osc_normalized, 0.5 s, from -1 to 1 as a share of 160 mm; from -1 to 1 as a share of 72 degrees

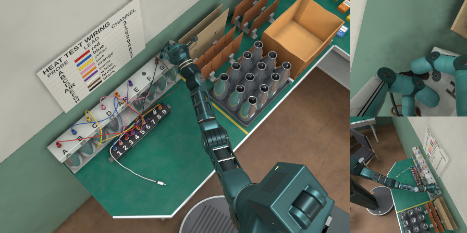R 698 -487 276, 81 -41 -42, -36 21 -91, 20, tips 0 29 104, 11 6 134, -12 7 135. Base. Camera 204 224 1505, 21 -33 -92, -84 -54 1

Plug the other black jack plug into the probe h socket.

[0.000, -0.001, -0.041, 0.000, 0.000, 0.000, 0.93, 0.000, 0.000, 0.000, 0.000, 0.000, 0.000, 0.000, 0.000, 0.000, 0.000, 0.000, 0.000]
